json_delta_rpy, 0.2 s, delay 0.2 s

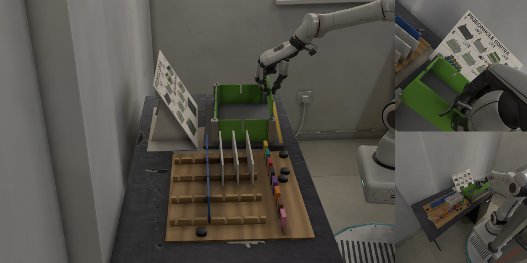R 520 -178 177, 9 -9 -99, 99 13 8, 0, tips 21 56 176, 33 77 178, 10 77 178, -14 60 79, -31 60 72. Base. Camera 462 1778 941, 16 -89 -43, -99 -16 -3

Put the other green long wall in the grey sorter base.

{"arm": {"position": {"x": -0.7, "y": 0.2, "z": -14.8}, "rotation": {"roll": 0.3, "pitch": 0.4, "yaw": 0.0}}}
